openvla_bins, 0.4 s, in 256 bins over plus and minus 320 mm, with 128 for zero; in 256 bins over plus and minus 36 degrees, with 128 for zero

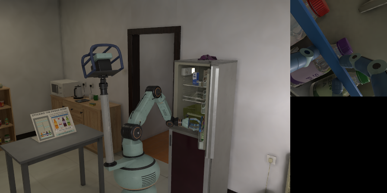R 462 236 2049, 96 7 -26, -22 -30 -93, 42, tips 0 -39 147, 8 5 144, -35 17 147. Base. Camera 1761, 0 -98 -21

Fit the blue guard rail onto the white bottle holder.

128 131 129 128 127 126 49 128 128 128 128 128 128 128 128 128 128 128 128
